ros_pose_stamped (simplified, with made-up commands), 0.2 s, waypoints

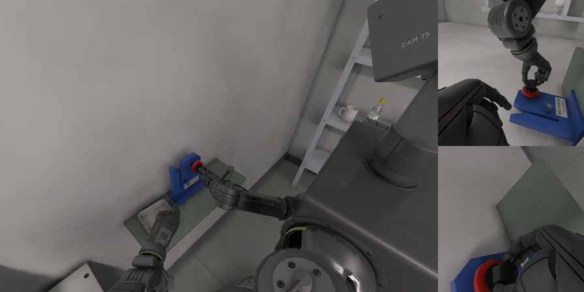R 499 -82 140, 100 0 -1, -1 -63 -77, 25, tips 13 21 104, 20 59 106, 5 60 105, -8 34 56, -18 33 50. L 427 144 144, 70 -42 -58, 0 81 -58, 44, tips 13 0 105, 13 -78 106, 5 -37 62, -9 -34 56, -18 -33 50. Base. Camera 115 326 715, 48 -62 -62, -75 -66 7
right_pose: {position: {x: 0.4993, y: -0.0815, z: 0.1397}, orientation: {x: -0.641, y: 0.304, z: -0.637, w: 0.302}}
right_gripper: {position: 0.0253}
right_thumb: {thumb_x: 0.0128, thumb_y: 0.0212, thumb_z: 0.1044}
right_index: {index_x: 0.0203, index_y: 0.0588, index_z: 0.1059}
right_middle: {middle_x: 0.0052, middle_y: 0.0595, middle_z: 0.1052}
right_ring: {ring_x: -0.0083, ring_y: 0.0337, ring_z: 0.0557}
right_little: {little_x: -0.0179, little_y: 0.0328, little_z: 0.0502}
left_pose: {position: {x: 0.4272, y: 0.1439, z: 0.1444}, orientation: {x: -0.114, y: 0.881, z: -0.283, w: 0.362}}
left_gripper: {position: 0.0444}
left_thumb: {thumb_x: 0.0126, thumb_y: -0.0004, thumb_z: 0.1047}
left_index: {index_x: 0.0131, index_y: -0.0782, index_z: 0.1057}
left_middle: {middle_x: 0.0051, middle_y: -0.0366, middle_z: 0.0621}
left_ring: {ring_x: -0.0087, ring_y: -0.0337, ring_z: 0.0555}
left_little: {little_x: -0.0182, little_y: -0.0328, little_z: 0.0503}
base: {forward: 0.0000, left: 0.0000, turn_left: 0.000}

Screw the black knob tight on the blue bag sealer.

right_pose: {position: {x: 0.4995, y: -0.0811, z: 0.1388}, orientation: {x: -0.642, y: 0.302, z: -0.638, w: 0.298}}
right_gripper: {position: 0.0113}
right_thumb: {thumb_x: 0.0128, thumb_y: 0.0230, thumb_z: 0.1043}
right_index: {index_x: 0.0198, index_y: 0.0570, index_z: 0.1044}
right_middle: {middle_x: 0.0052, middle_y: 0.0597, middle_z: 0.1047}
right_ring: {ring_x: -0.0083, ring_y: 0.0338, ring_z: 0.0545}
right_little: {little_x: -0.0174, little_y: 0.0324, little_z: 0.0496}
left_pose: {position: {x: 0.4274, y: 0.1435, z: 0.1444}, orientation: {x: -0.114, y: 0.881, z: -0.282, w: 0.362}}
left_gripper: {position: 0.0433}
left_thumb: {thumb_x: 0.0127, thumb_y: -0.0004, thumb_z: 0.1047}
left_index: {index_x: 0.0131, index_y: -0.0784, index_z: 0.1057}
left_middle: {middle_x: 0.0052, middle_y: -0.0366, middle_z: 0.0622}
left_ring: {ring_x: -0.0088, ring_y: -0.0336, ring_z: 0.0555}
left_little: {little_x: -0.0179, little_y: -0.0328, little_z: 0.0503}
base: {forward: -0.0001, left: -0.0001, turn_left: 0.000}
